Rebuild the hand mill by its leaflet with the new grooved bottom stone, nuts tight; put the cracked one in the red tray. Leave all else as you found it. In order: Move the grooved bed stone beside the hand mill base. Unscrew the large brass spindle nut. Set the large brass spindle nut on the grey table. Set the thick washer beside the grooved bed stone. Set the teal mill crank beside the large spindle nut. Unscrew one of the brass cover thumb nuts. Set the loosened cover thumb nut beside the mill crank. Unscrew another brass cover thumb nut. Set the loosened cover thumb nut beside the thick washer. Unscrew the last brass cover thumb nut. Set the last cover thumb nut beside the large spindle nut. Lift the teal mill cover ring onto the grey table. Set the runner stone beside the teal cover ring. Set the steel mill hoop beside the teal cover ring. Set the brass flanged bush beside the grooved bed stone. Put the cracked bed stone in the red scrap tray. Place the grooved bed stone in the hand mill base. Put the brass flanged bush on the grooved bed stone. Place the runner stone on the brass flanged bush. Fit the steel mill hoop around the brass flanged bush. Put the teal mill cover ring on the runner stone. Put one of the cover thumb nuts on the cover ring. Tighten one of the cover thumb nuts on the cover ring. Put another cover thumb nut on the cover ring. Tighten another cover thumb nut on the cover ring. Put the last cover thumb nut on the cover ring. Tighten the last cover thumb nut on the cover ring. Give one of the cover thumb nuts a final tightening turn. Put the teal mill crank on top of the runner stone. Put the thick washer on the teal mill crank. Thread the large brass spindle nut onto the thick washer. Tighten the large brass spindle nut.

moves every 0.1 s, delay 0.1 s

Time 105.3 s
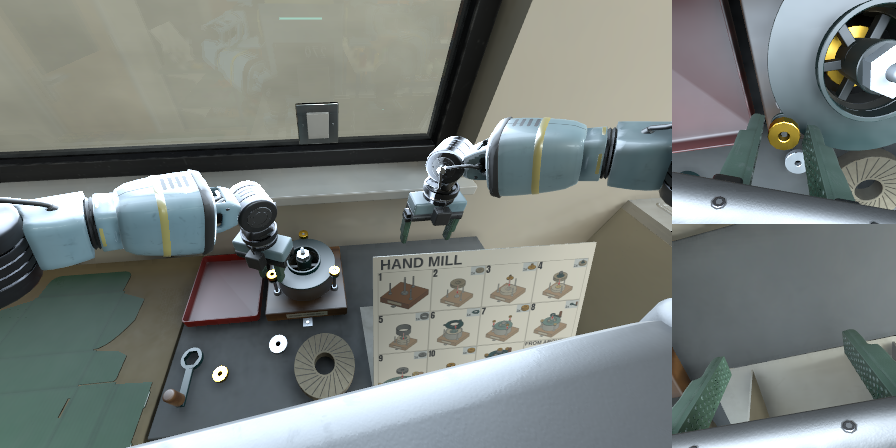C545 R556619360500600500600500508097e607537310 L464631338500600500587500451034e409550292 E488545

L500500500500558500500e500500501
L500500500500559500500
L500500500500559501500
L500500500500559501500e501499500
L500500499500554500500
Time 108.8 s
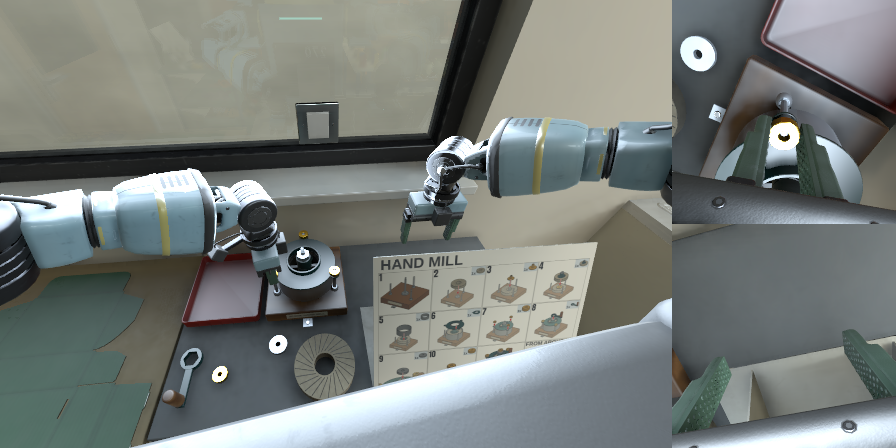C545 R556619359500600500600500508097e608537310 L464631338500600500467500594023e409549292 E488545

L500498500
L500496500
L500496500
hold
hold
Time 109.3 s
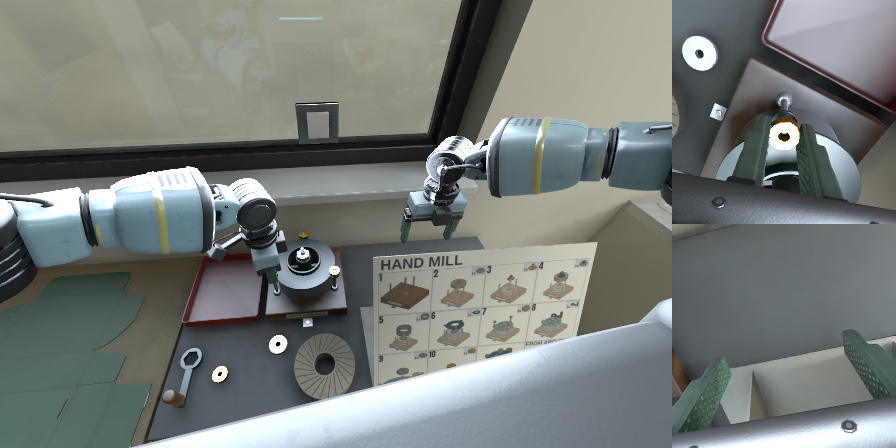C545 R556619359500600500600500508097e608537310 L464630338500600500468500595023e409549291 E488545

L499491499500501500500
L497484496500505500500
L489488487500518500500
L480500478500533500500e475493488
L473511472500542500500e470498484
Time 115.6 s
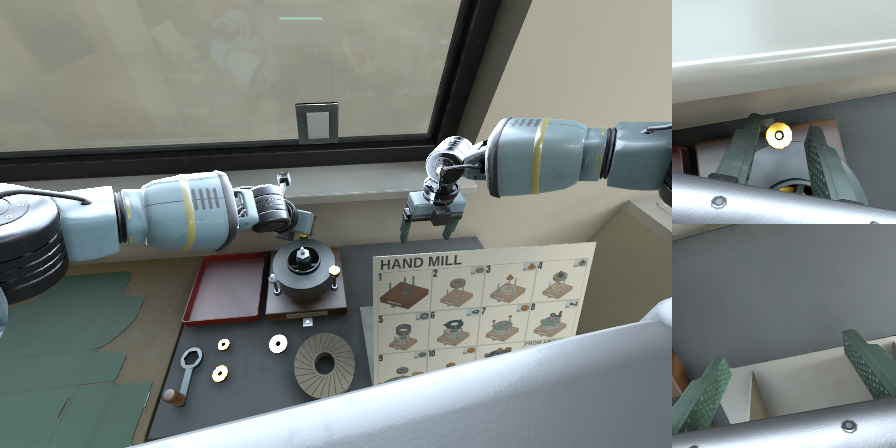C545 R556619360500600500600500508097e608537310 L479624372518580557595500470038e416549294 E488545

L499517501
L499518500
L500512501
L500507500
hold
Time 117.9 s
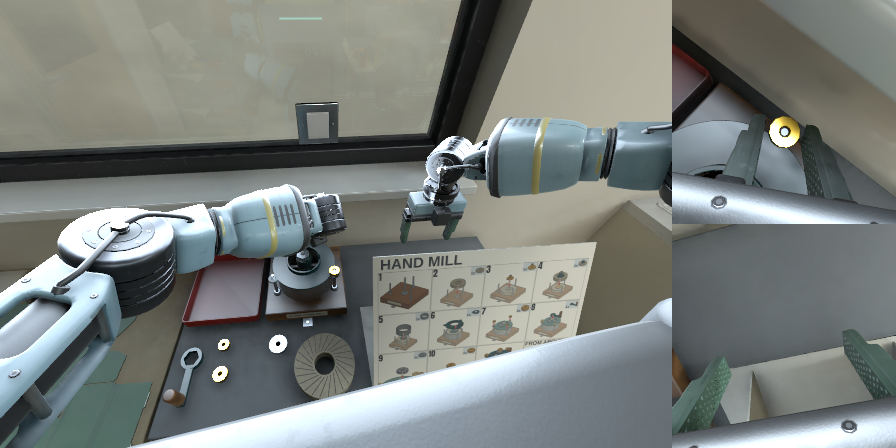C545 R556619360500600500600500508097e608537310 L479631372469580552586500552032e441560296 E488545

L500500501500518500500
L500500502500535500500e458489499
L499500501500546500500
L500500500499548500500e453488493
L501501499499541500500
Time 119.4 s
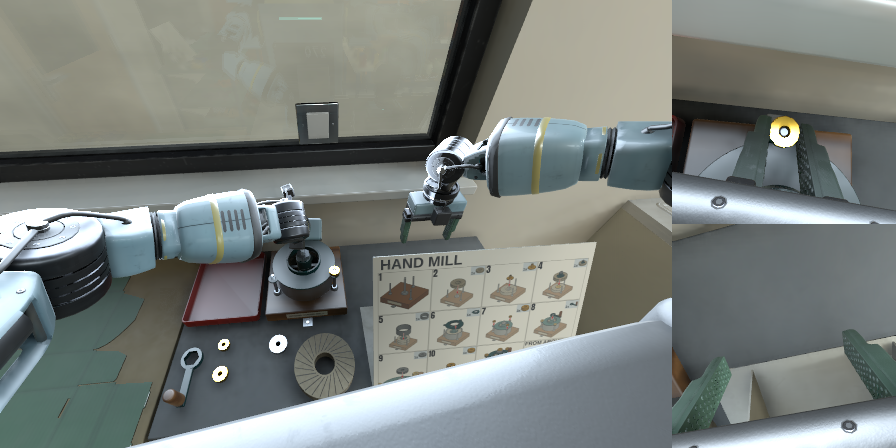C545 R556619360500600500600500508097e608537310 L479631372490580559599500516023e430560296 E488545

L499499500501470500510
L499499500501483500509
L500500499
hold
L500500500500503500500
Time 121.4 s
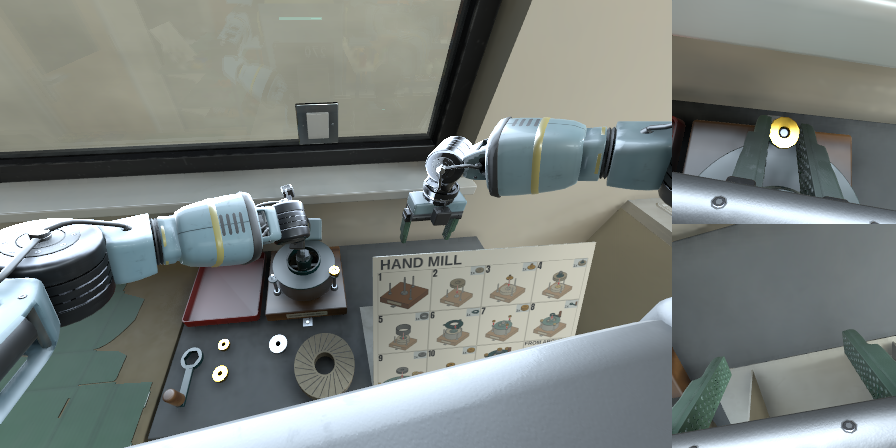C545 R556619360500600500600500508097e607537310 L479631372490580560599501517023e430563295 E488545

L499499499500470499510
L500499499500484499509
L500500499500495500500
L499501499500499500500
L500500500500503500500
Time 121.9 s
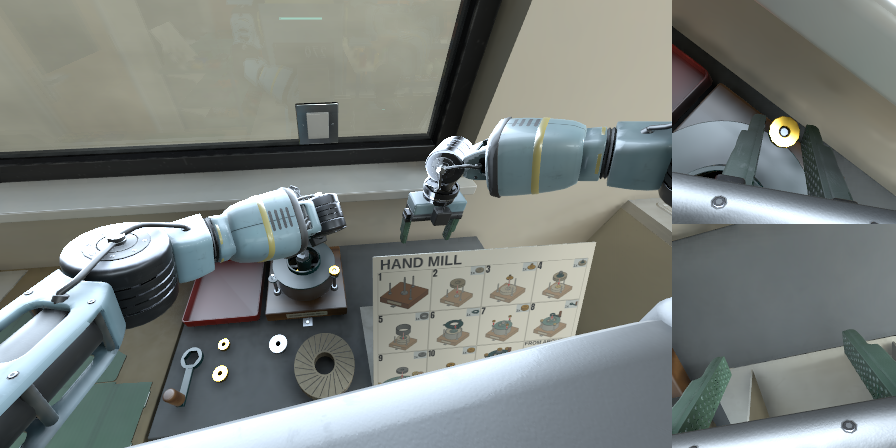C545 R556619360500600500600500508097e608537310 L479631372469580552586500551032e440565296 E488545

L501500502500518500500
L500500502500535500500
L499500501500546500500e448490495
L500500500500549500500
L501499500500542500500
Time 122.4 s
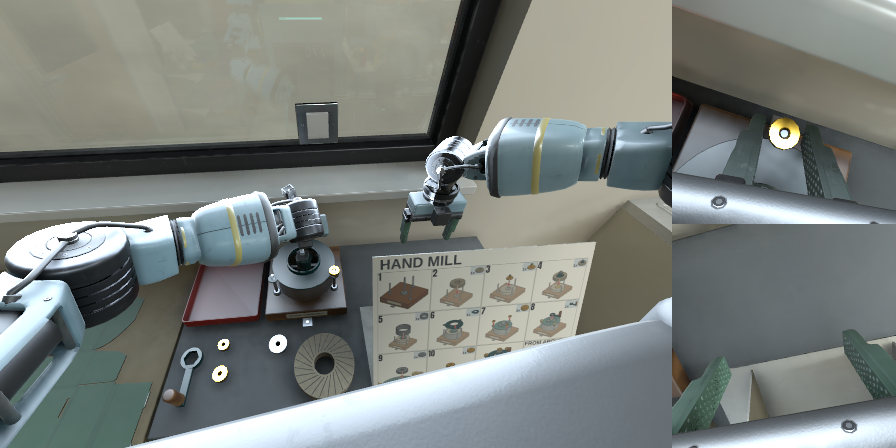C545 R556619360500600500600500508097e608537310 L479631372499580560600501501032e420561294 E488545

L502500499500530500500e479493496
L502499500501517499500
hold
hold
hold
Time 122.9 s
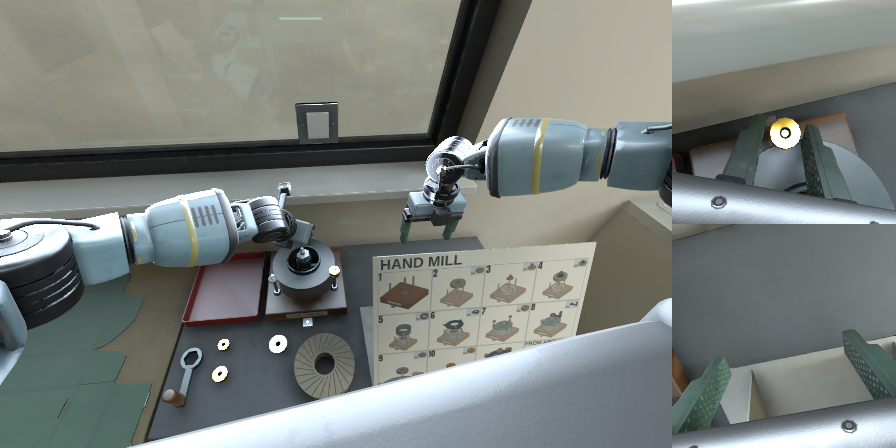C545 R556619360500600500600500508097e608537310 L479630372522579557593500464032e414559292 E488545

L500501500499500500484
L500501500498497501500
L500501500499482501500e511512501
L499501500500465500500
L499501500500454500500
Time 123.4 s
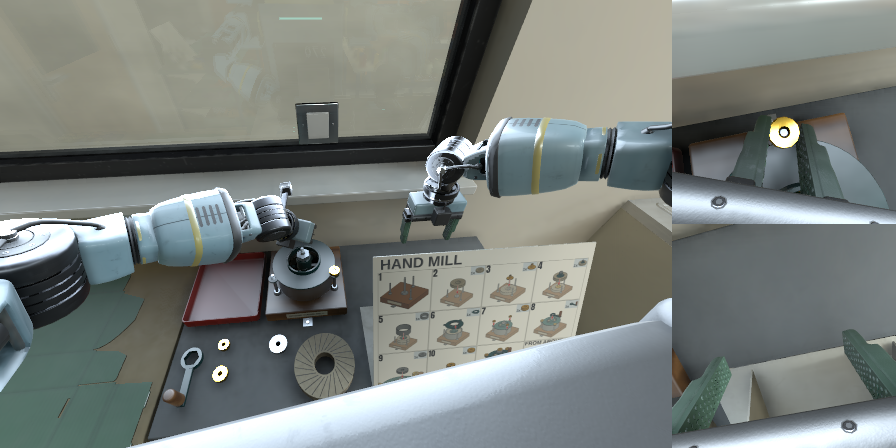C545 R556619360500600500600500508097e608537310 L479631372511580559598500481023e419563293 E488545

L499500500500451500500
L499500499500459500490e547506505
L499500499500470500510
L500500499500483500509
L500500499
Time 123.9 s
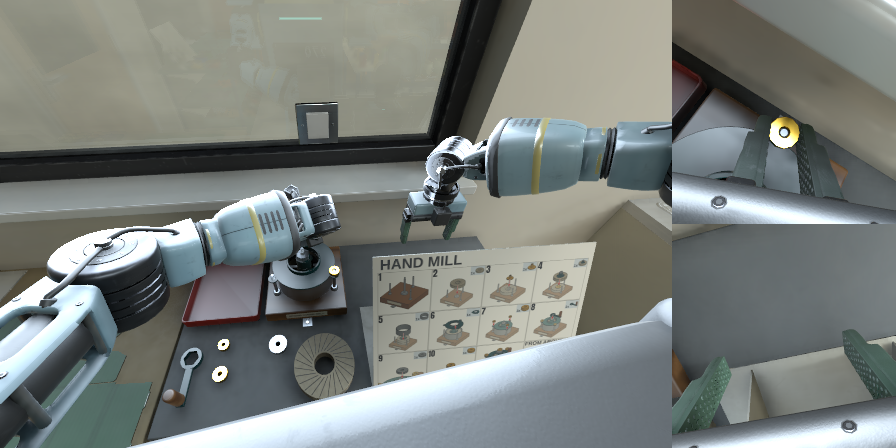C545 R556619360500600500600500508097e607537310 L479631372470580551587501550032e440567295 E488545

hold
L500500500501503500500
L500500501501518500500
L500500502500535500500e456493498
L499500501499545500500
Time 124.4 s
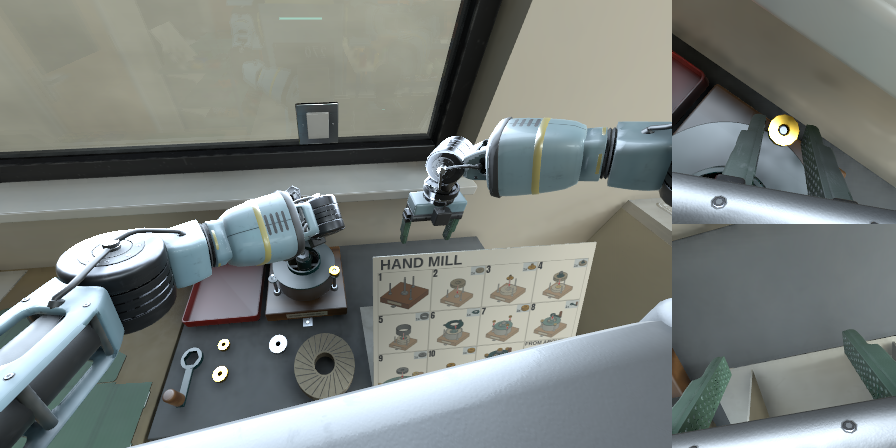C545 R556619360500600500600500508097e607537310 L479631372478580556594501535032e430565295 E488545

L500500500499548500500
L501500500500542500500e464492493
L502499500501531499484
L502499500500517499500
hold
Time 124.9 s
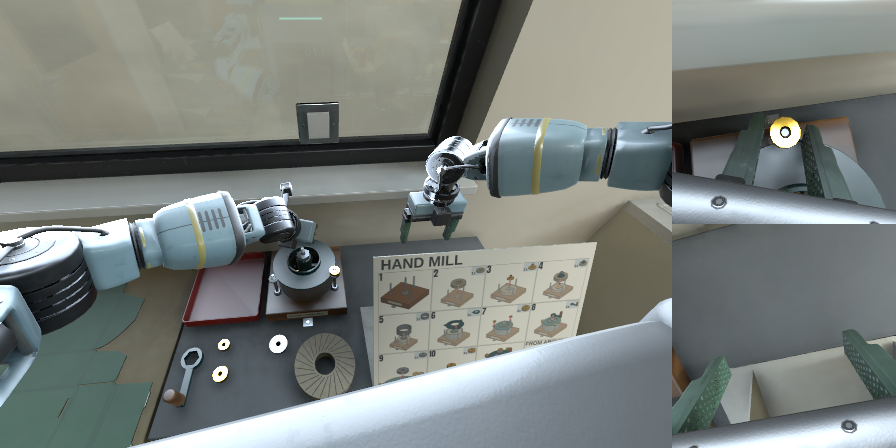C545 R556619360500600500600500508097e608537310 L479631372520580557594500466024e414562292 E488545

L500500501500501500500
L500500501500497500500
L500500501500482500500e510512500
L499500501500465500490
L499500501500454500500
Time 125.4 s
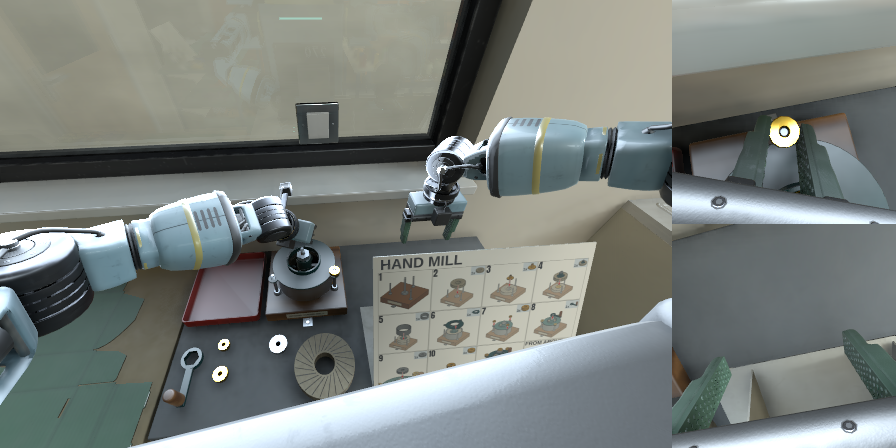C545 R556619360500600500600500508097e608537310 L479631372511580559598500481023e419566292 E488545

L499500500500451500500
L499500500501458500500
L499500499501470500510e539501503
L499500499501484500509
L500500499500494500500
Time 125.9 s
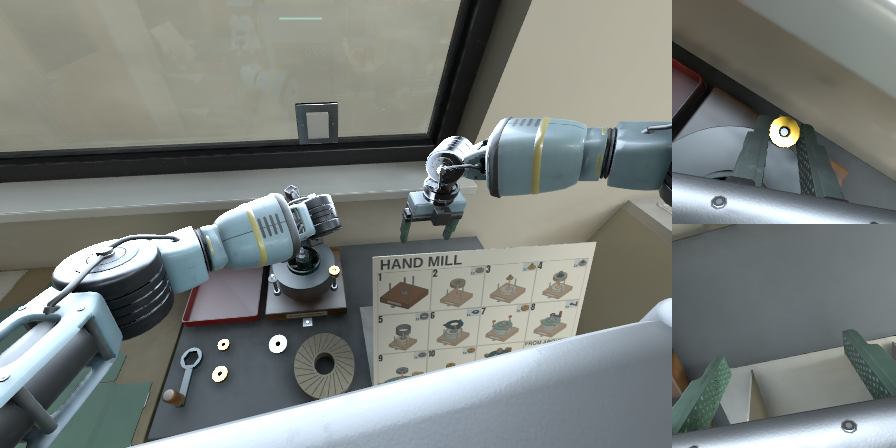C545 R556619360500600500600500508097e607537310 L479631372470580552587501549033e439569294 E488545

hold
L501500501500503500500
L500499502501518500500
L500500501500535500500
L499500501500546500500e446493495
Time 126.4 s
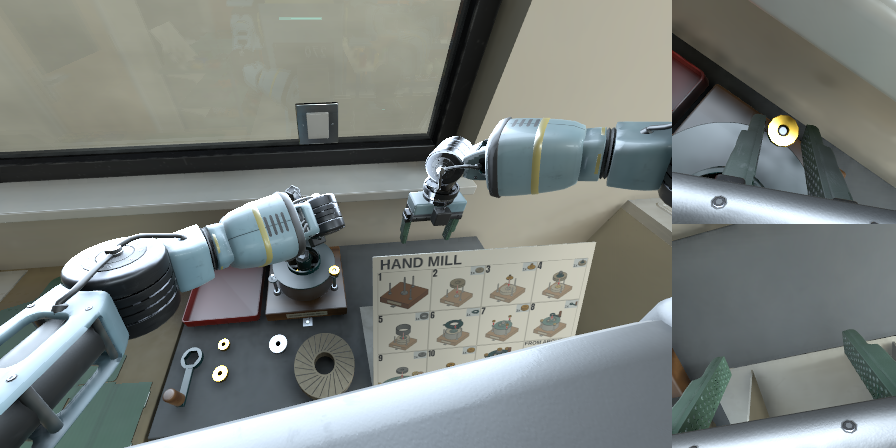C545 R556619360500600500600500508097e607537310 L479631372478580556594501535032e430569294 E488545

L501500500500548500500
L501500500500541500500
L501499500500531499484
L501499500500517499500
L500500500
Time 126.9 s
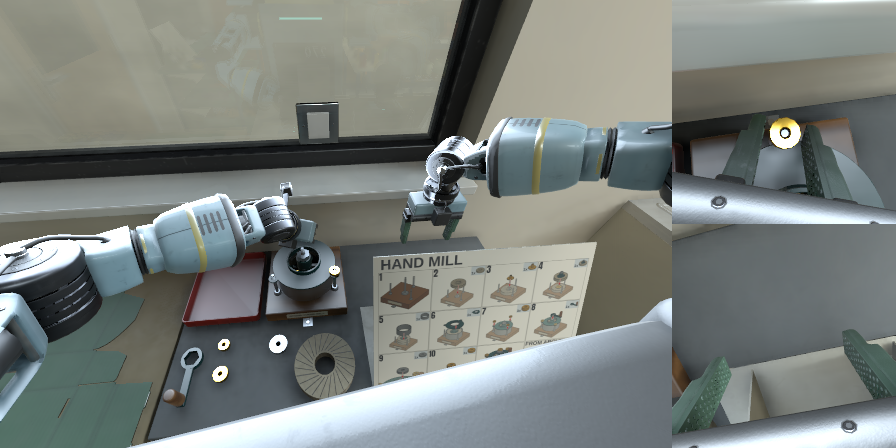C545 R556619360500600500600500508097e608537310 L479631372520580557594500466023e414566291 E488545

L500500500500501500500
L500500500500497500500
L499501500500482500500e511510501
L499501500500465500490
L499501500500454500500
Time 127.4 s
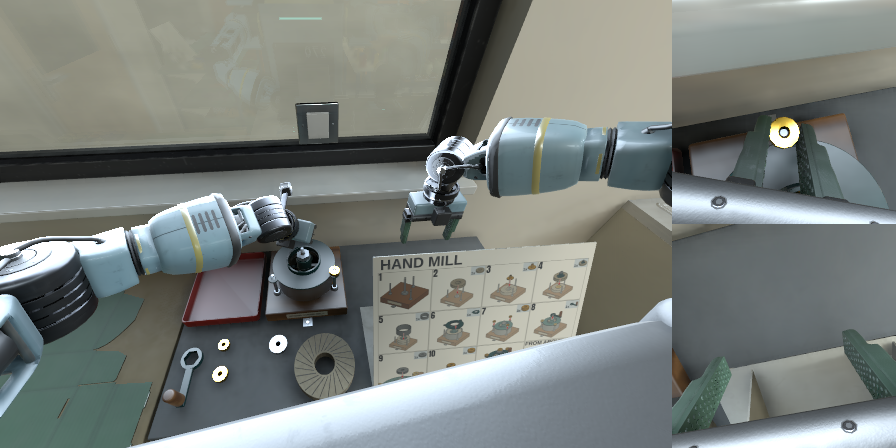C545 R556619360500600500600500508097e608537310 L479631372511580559598500481023e419569291 E488545

L499501500500452500500
L499500499500459500500
L499500499500469500510
L500500499500483500509
hold
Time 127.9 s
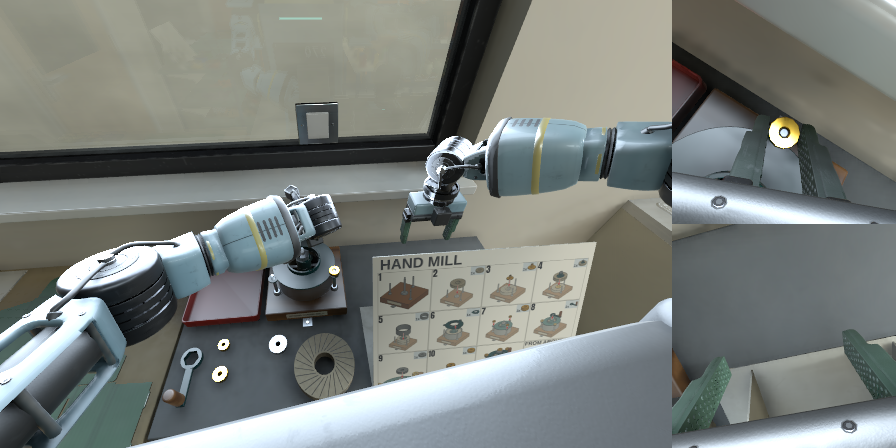C545 R556619360500600500600500508097e607537310 L479631372470580552587501550033e439572293 E488545

L500500499
L500501500500503500500
L500501501500518500500e475496500
L500500501500535500500
L499500501499545500500
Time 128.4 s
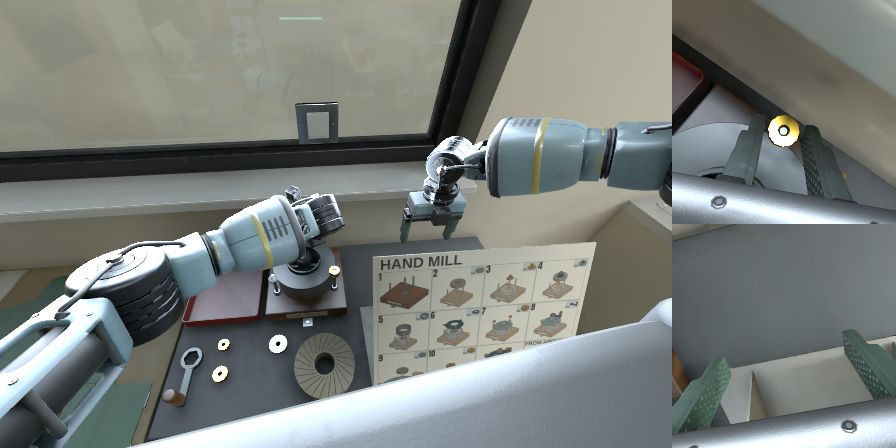C545 R556619360500600500600500508097e607537310 L479631372478580556594501535032e429571293 E488545

L500500500499548500500e452493492
L501499500500542499500
L502499500501531499500
L501499501501517499500
L500499501500506500500
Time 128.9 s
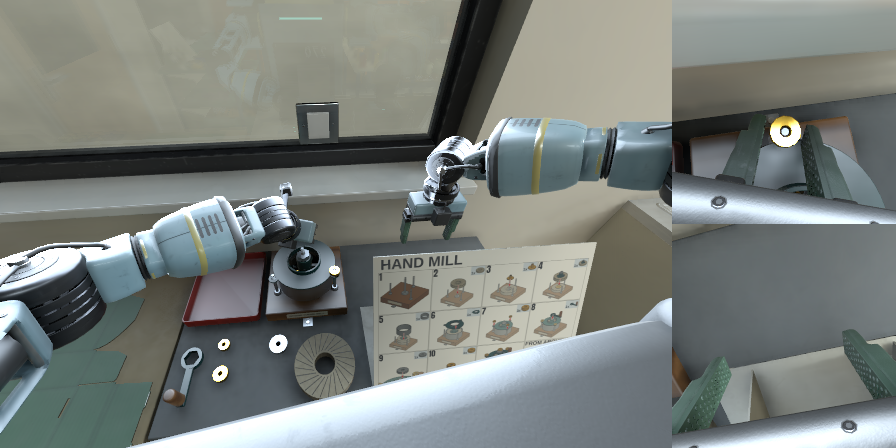C545 R556619360500600500600500508097e608537310 L479631372520580557594501466032e413569290 E488545

hold
hold
L500501499500500499484
L501501499500498499500
L500501499500482500500e511511500
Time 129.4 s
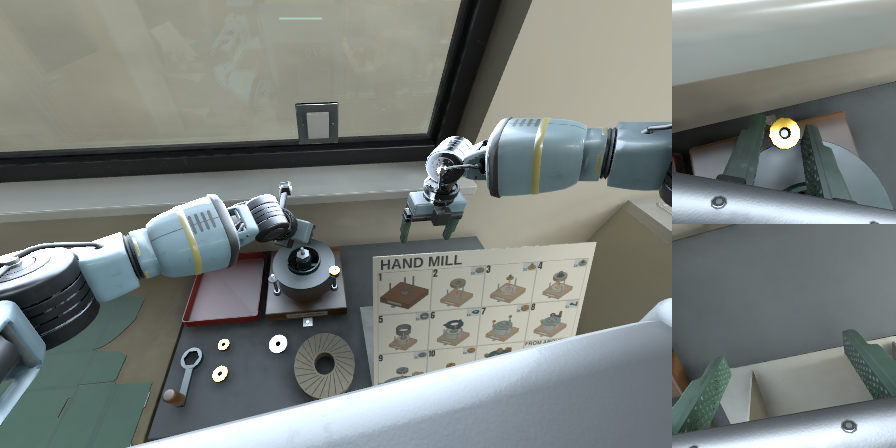C545 R556619360500600500600500508097e608537310 L479631372522580556593500464023e413569290 E488545

L499501499499465500500
L499501499499454500500
L499500499500452500500
L499500499500459500490
L500500498500469500510
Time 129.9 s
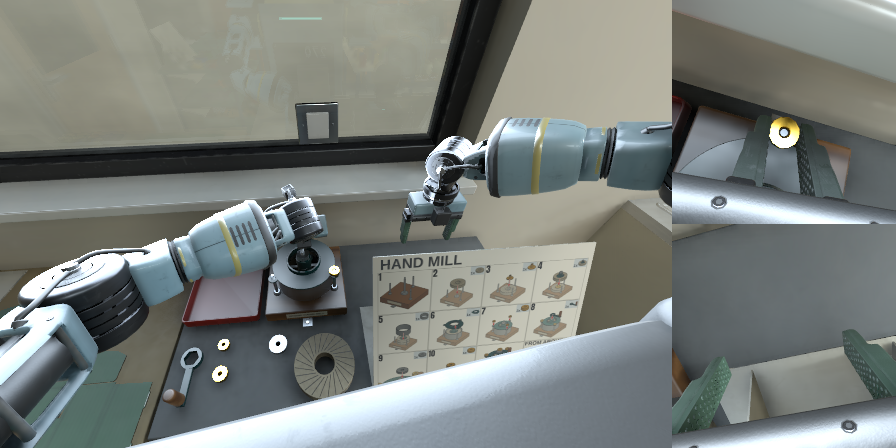C545 R556619360500600500600500508097e607537310 L479631372481580557595500532023e434574292 E488545

L500500498500483500509
hold
hold
L500501500500503500500
L500501501500518500500e475497500
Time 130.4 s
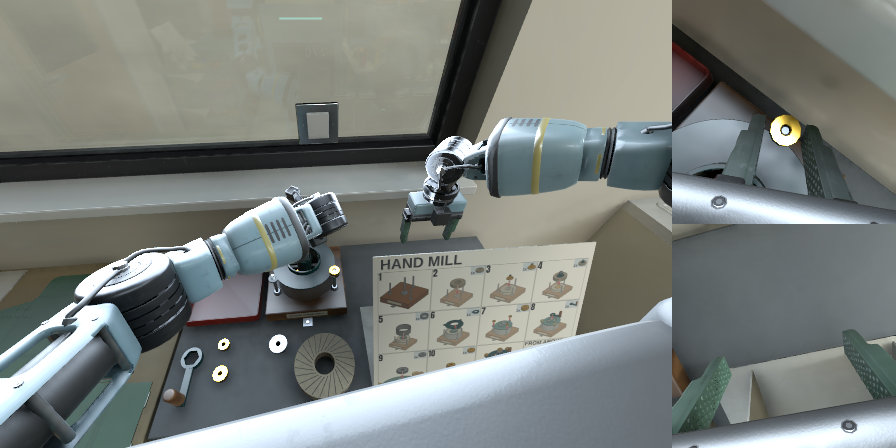C545 R556619360500600500600500508097e608537310 L479631372469580552586500551032e439575293 E488545

L500500502500535500500
L499499501500546500500
L501500500500549499500e450494492
L501500500500541499500
L501499500500531500484
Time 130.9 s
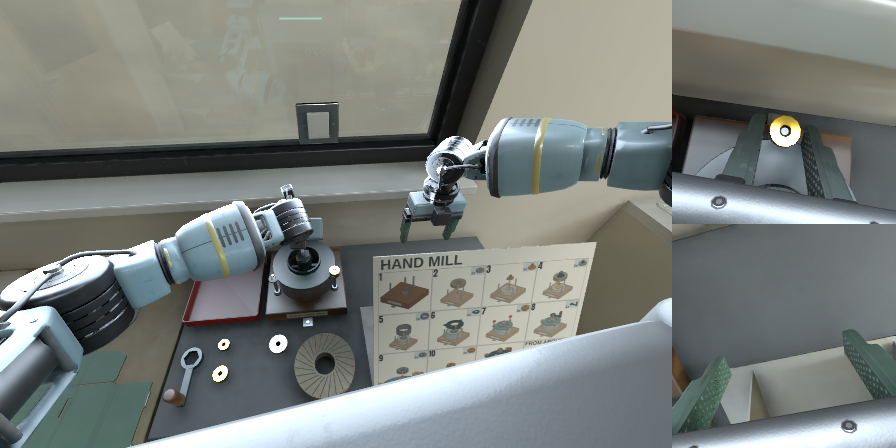C545 R556619360500600500600500508097e608537310 L479631372509580559599500485032e416572290 E488545

L501499500500518500500
hold
hold
L500499501500497499500
L500500501500482499500e512512499
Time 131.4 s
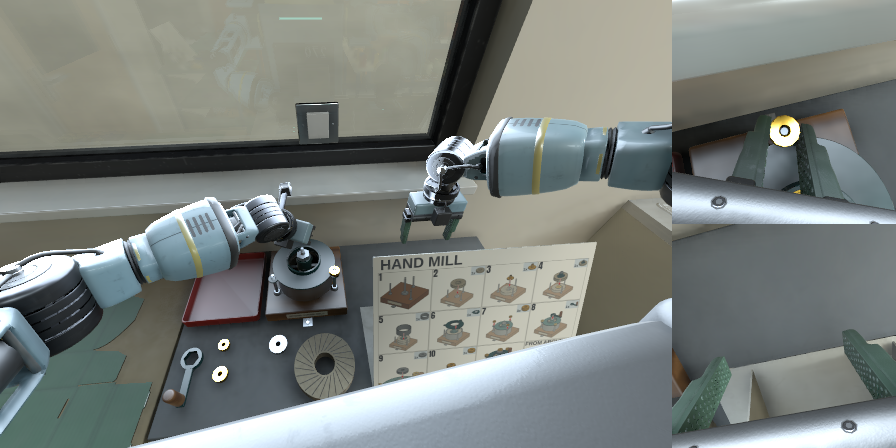C545 R556619359500600500600500508097e608537310 L479631372521580556593500464023e413571289 E488545

L500500500500465500490
L499500500500454500500
L499500500500452500500
L499500500500459500500
L499500499500470500510
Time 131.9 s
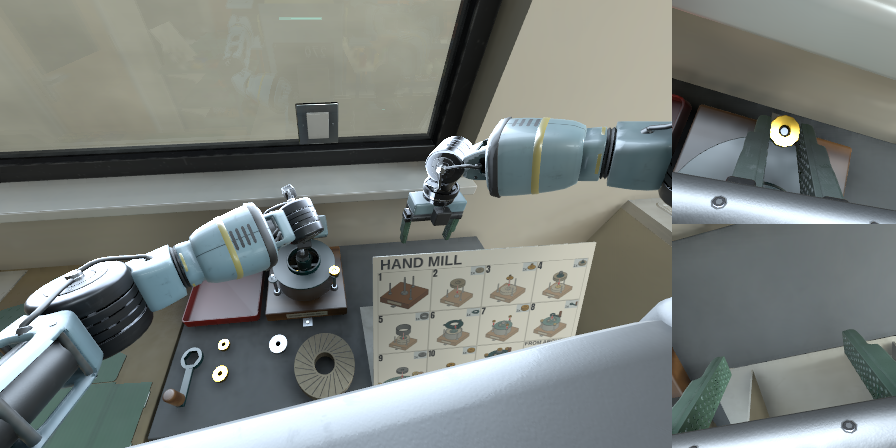C545 R556619360500600500600500508097e607537310 L479631372481580556595500532023e434577291 E488545

L500500499500483500509
L500500499
hold
L499500500500503500500
L500500501500518500500e474499500
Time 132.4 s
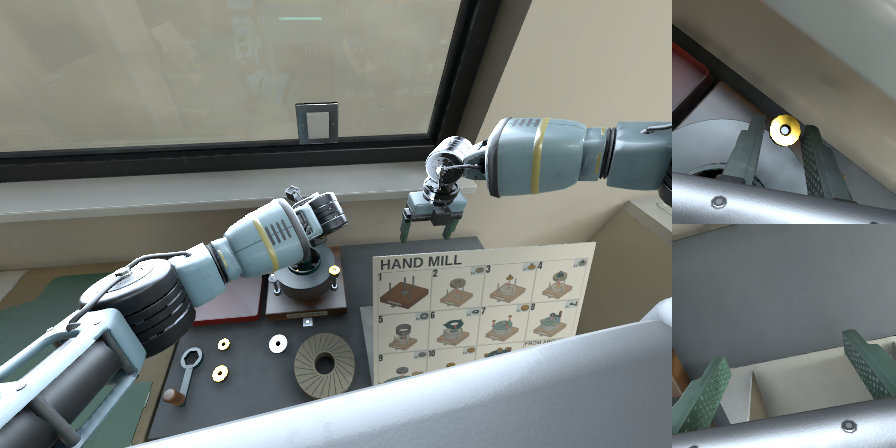C545 R556619360500600500600500508097e608537310 L479631372470580551586500551032e439577292 E488545

L500500501500535500500
L499500501500545500500
L500500500500549499500e450494491
L501500500501542499500
L501499501501531499484
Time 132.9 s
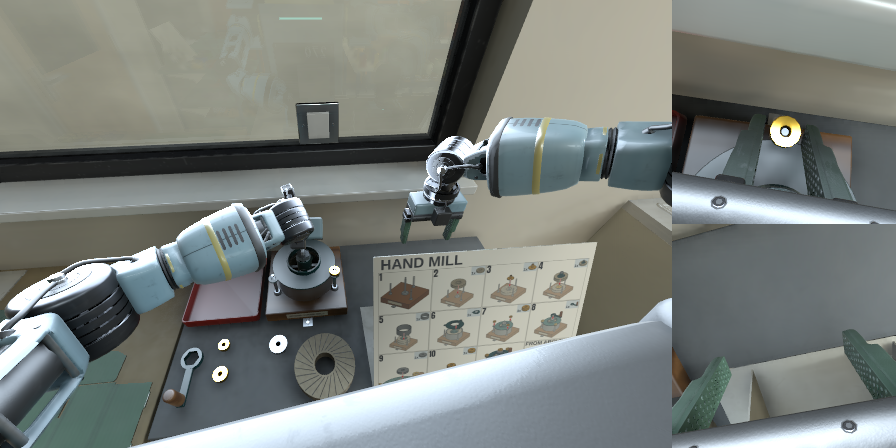C545 R556619360500600500600500508097e608537310 L479631372509580559599500485032e416575289 E488545

L502500500500517500500
hold
hold
L500499500500497500500
L500500500500483500500
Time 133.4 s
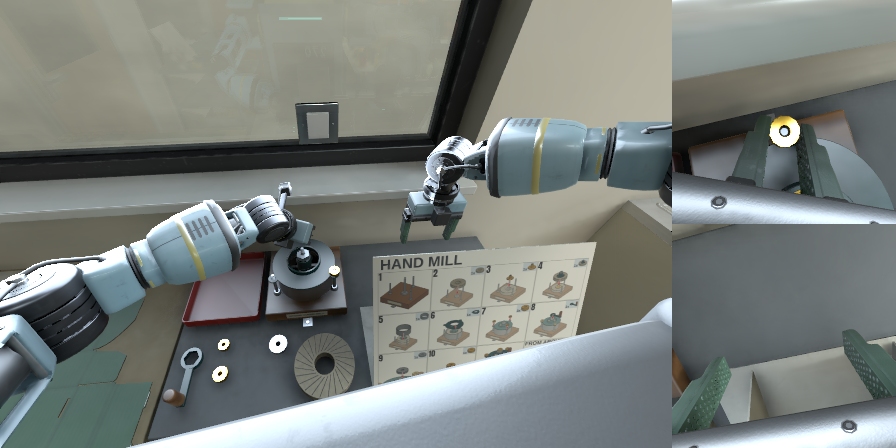C545 R556619360500600500600500508097e608537310 L479631372521580556593500464023e414574288 E488545

L500500500500467500490e523504506
L499500500500456500500
L499500500500452500500
L499500499500459500500
L499500499500468500510
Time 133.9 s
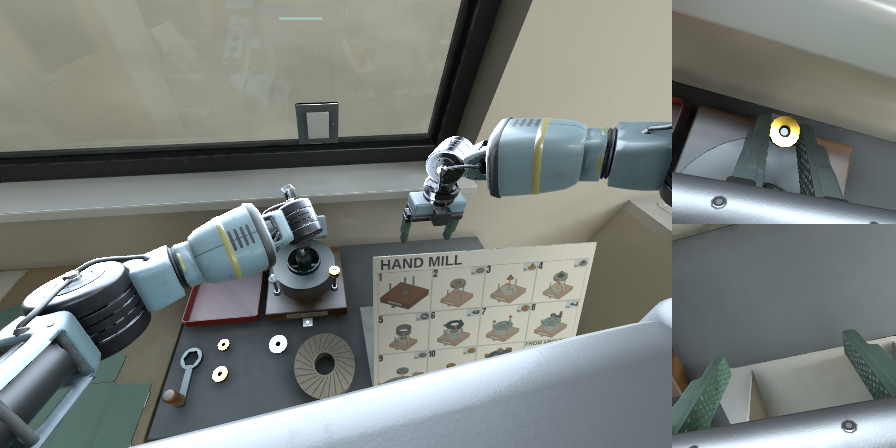C545 R556619359500600500600500508097e608537310 L479631372481580557595500531023e434577291 E488545

L500500499500482500509
hold
L499500499
L499500500500502500500
L500500501500516500500e477498500
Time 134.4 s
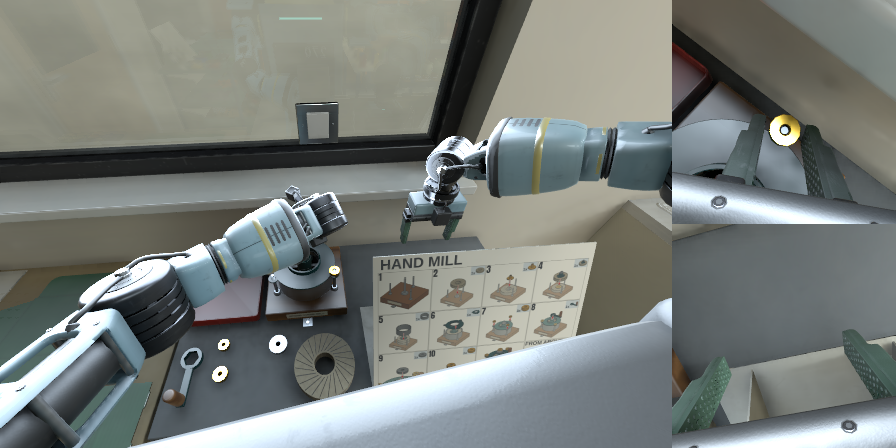C545 R556619360500600500600500508097e608537310 L479631372470580552586500551032e439577292 E488545

L501500501500534500500
L499500501500545500500
L500500500500548499500e450494491
L501499500500542499500
L501499500501533500500
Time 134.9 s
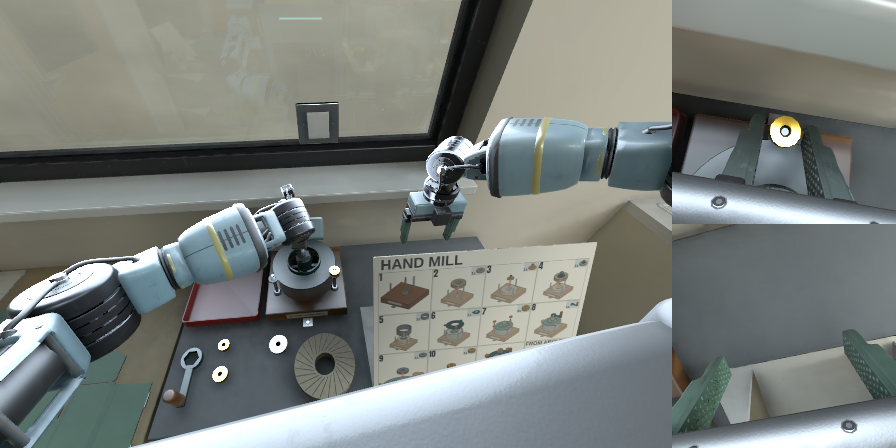C545 R556619360500600500600500508097e608536310 L479631372508580559599500487032e417575289 E488545

L501500500501519500500
hold
hold
hold
L501501500499500500484
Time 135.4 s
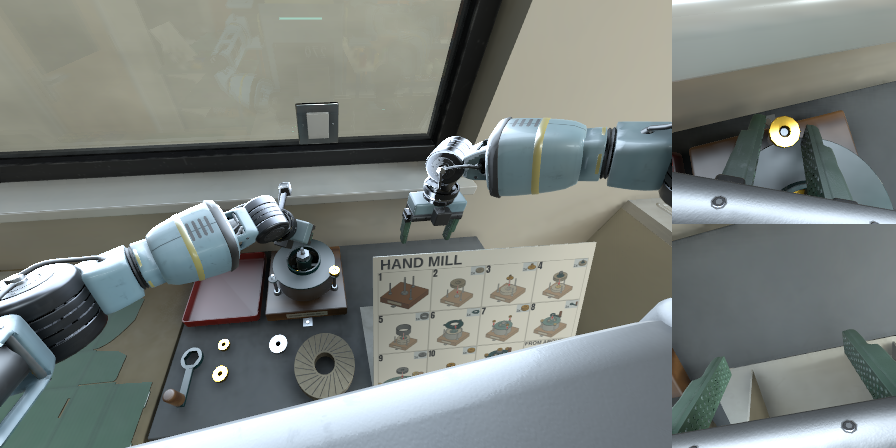C545 R556619360500600500600500508097e608537310 L479630372522580557593500464032e413574288 E488545

L501501500499498500500
L500500501499482500500e513511500
L500500500500465500500
L499500500500454500500
L499500500500452500500
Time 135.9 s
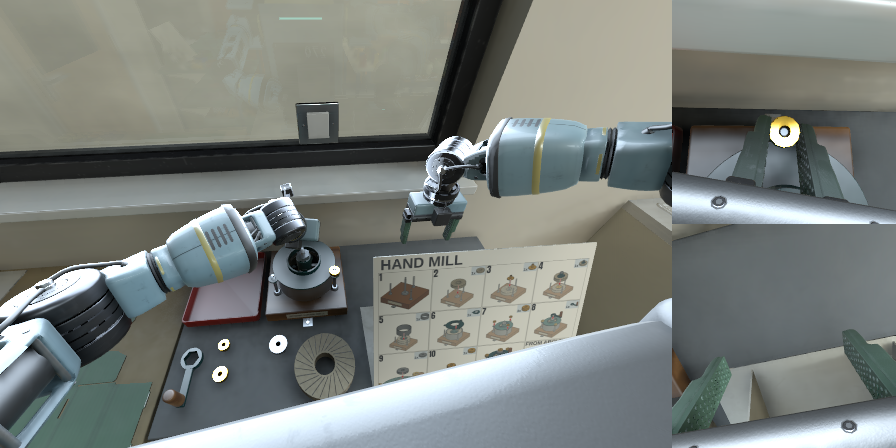C545 R556619359500600500600500508097e608537310 L479631372496580559600500506023e424579289 E488545

L499500499500458500490
L500500499500470500510
L500500499500483500509
hold
hold
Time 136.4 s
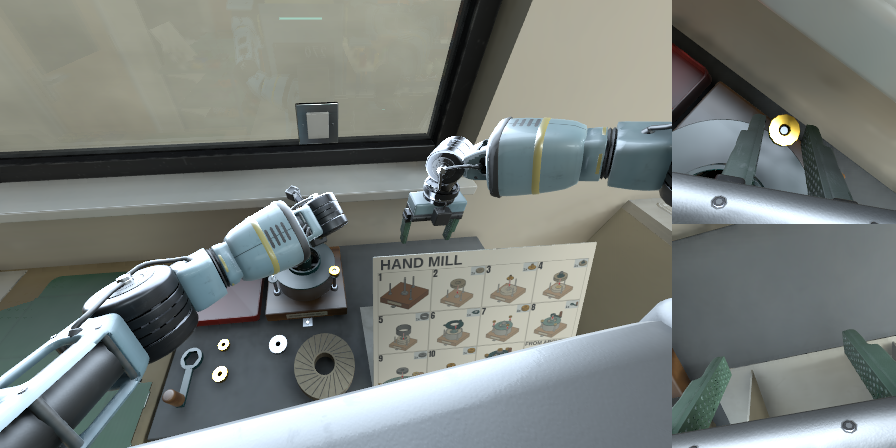C545 R556619360500600500600500508097e608537310 L479631372469580551586500551032e441579291 E488545

L499499500500503500500
L500500501500518500500e474499499
L500500502500535500500
L500500501500546499500
L501501500500549499500
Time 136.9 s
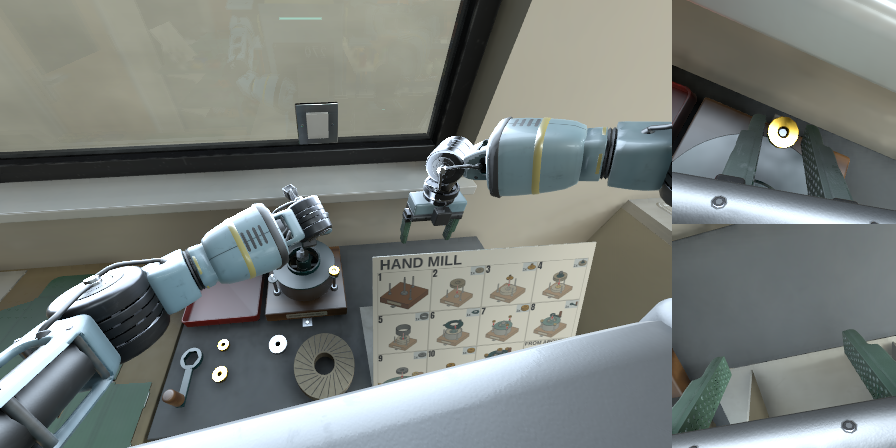C545 R556619360500600500600500508097e608537310 L479630372494580559600500510032e425579289 E488545

L501500500500541499500e463493493
L501499500501531500484
L501499500501518500500
hold
hold
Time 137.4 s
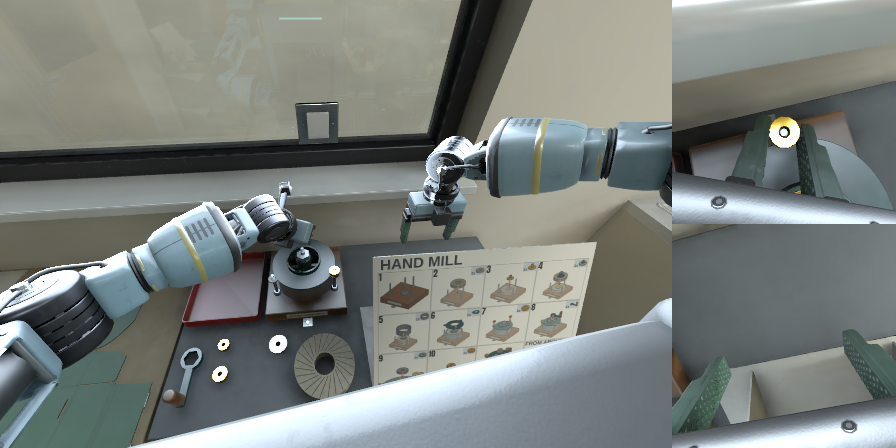C545 R556619360500600500600500508097e608537310 L479630372522580556593500463023e414577287 E488545

L500500500500497499500
L500500500499482500500
L500500500499466500490
L499500500499456500500e538505508
L499500500500452500500
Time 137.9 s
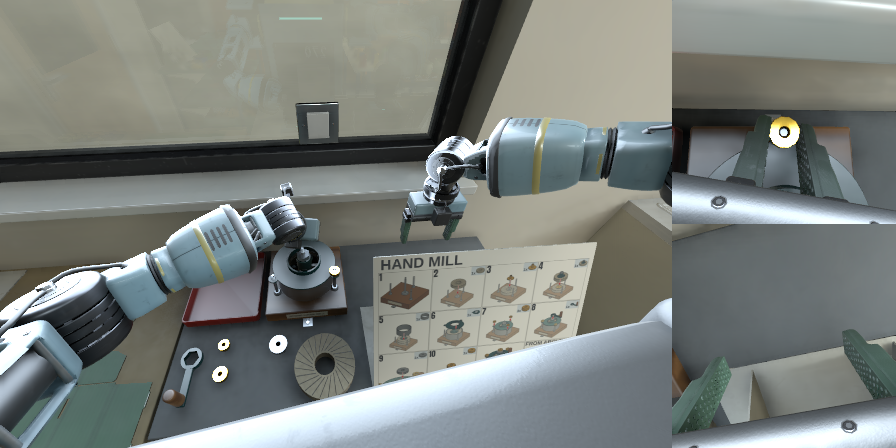C545 R556619359500600500600500508097e608537310 L479630372497580559600500505023e424579289 E488545

L499500499500458500500
L500500499500468500510
L500500499500482500509
L500500499
hold
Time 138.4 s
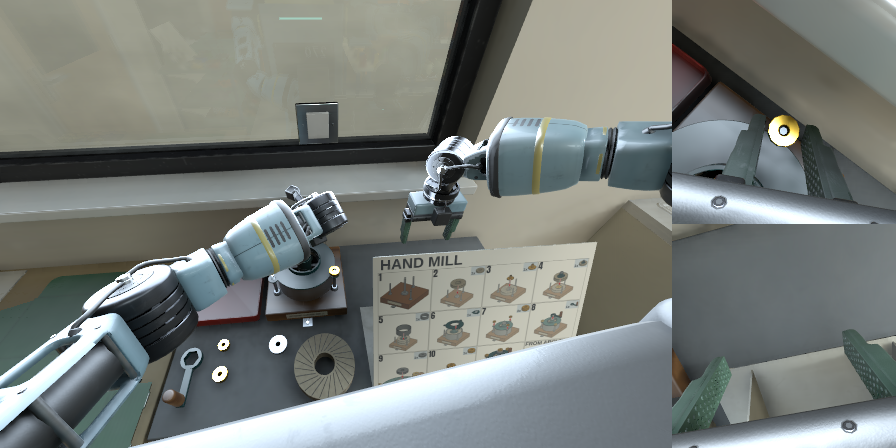C545 R556619359500600500600500508097e608537310 L479630372469580551586500551032e441579291 E488545

L500500500500502500500
L500500501500517500500e477499499
L500501501500534500500
L499500501500545500500
L501501500500549499500e449496492
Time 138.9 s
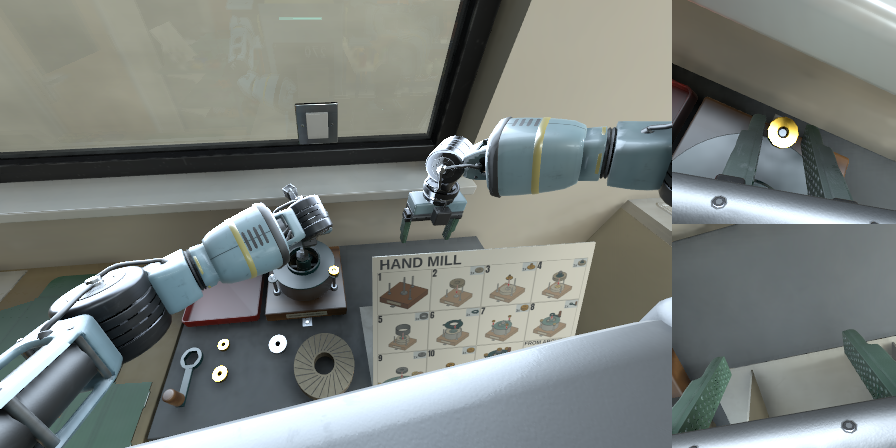C545 R556619360500600500600500508097e608537310 L479631372492580559599501512032e426579289 E488545

L501499500501543499500
L501499500501532499484
L502499500500518499500
L500499501500507500500
hold
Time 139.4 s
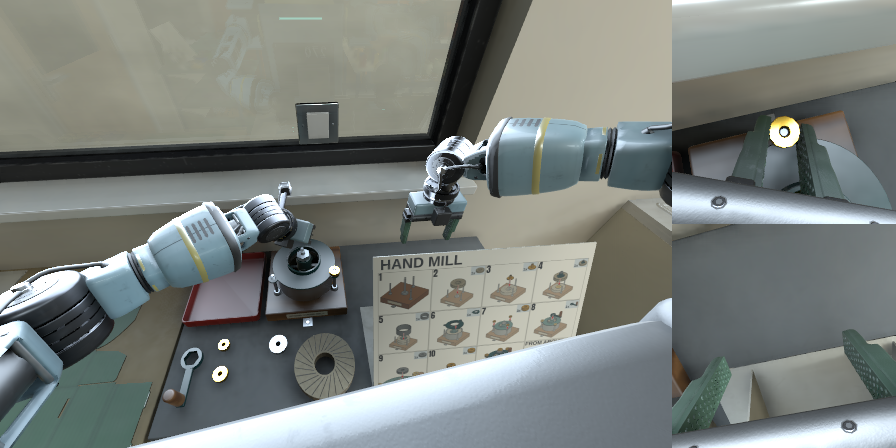C545 R556619360500600500600500508097e608537310 L479630372522580556593500464023e414577287 E488545

L500500500500498500500
L500500500500484500500
L500500500500468500490
L499500500499457500500e537504508
L499500500499452500500
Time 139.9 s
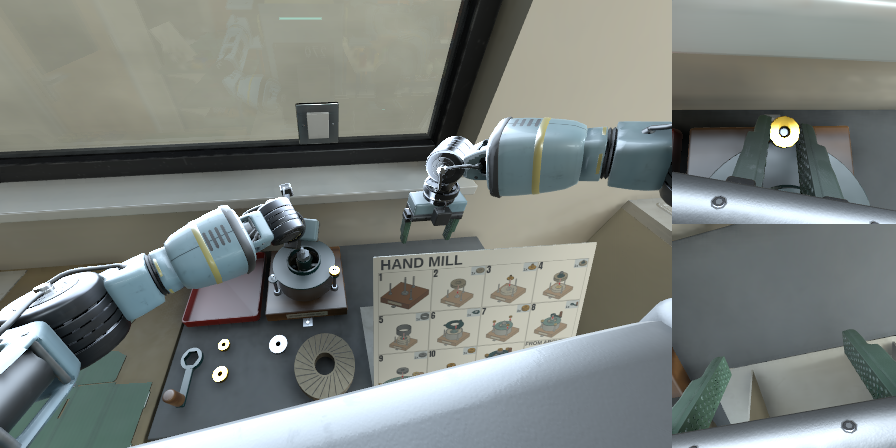C545 R556619360500600500600500508097e608537310 L479630372498580560600500503023e423579289 E488545

L499500499500457500500
L500500499500467500510
L500500499500481500509
L500500499500493500500
hold
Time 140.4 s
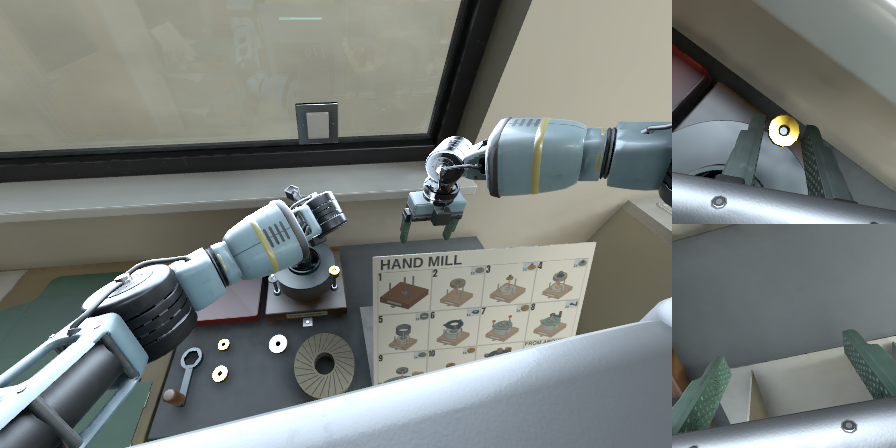C545 R556619360500600500600500508097e607537310 L479630372470580551586500551032e440579291 E488545

L500500500500501500500
L500500501500515500500
L500500501500532500500e457501497
L499501501501544500500
L500500500501549500500
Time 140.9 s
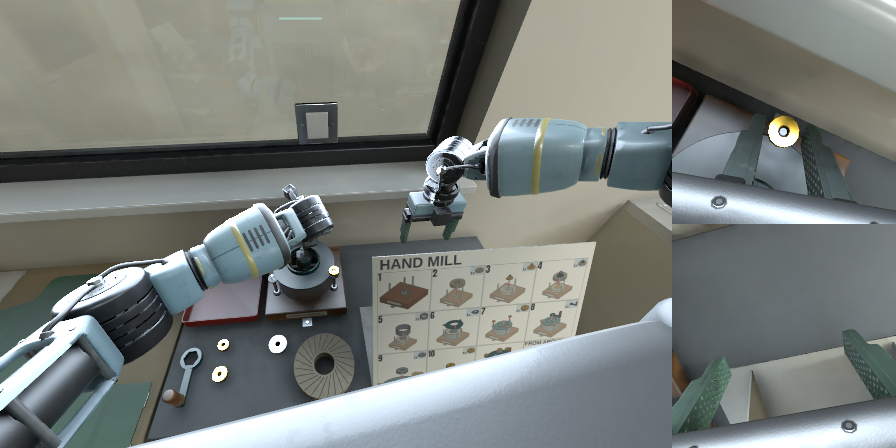C545 R556619359500600500600500508097e608537310 L479630372492580559599500514032e426579289 E488545

L501500500500544499500e460493492
L502499500500534499500
L502499500500519499500
L500500500500507500500
hold
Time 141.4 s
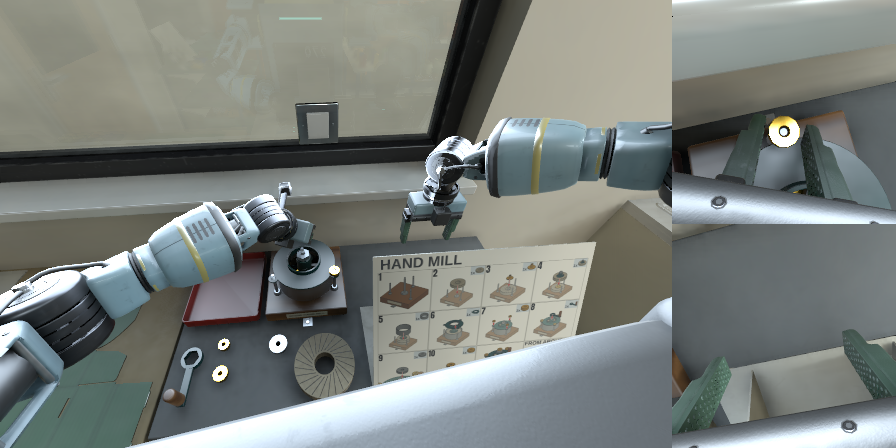C545 R556619360500600500600500508097e607537310 L479630372522580556593500464032e414577287 E488545

hold
L501501500500500500484
L501501500500497500500
L500500499500482500500e513513499
L500500499500465500500
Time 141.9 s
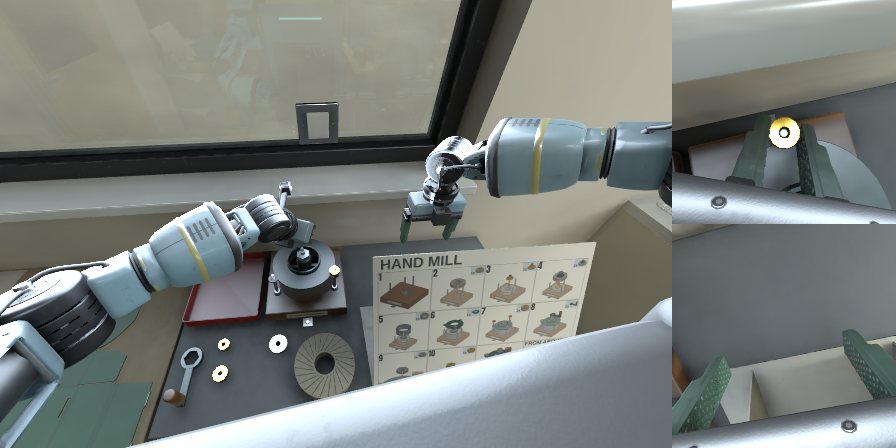C545 R556619360500600500600500508097e608537310 L479630372515580558597500474023e416579287 E488545

L499500499499455500500
L499500499500452500500
L500500498500459500490
L500500498500470500510
L500500498500483500509
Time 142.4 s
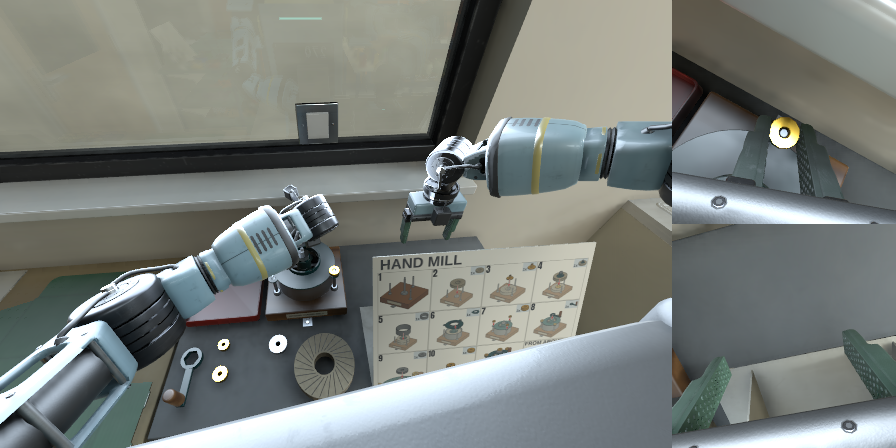C545 R556619360500600500600500508097e607537310 L479630372472580553589500546023e439581289 E488545

hold
hold
L500500500500503500500
L500500501500518500500e474501499
L500500501500535499500
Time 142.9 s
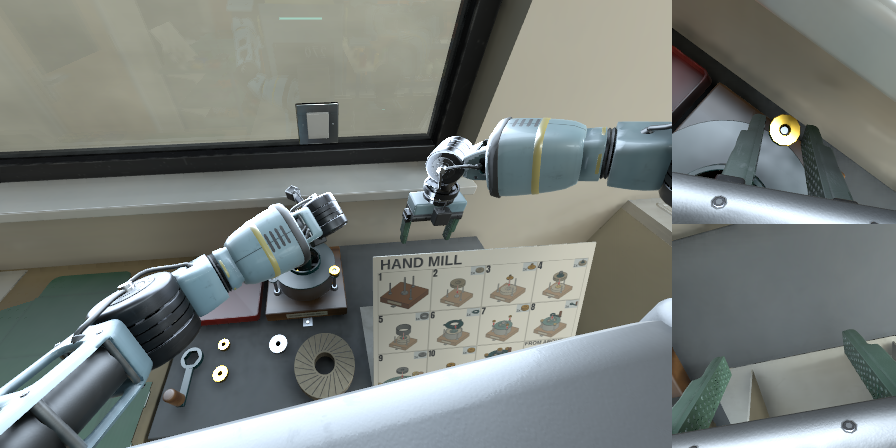C545 R556619360500600500600500508097e607537310 L479630372475580555591500542032e437582289 E488545

L499500501500546499500
L500500500500548500500e452495492
L501500500500541500500
L502498501501531499484
L501500500500517499500
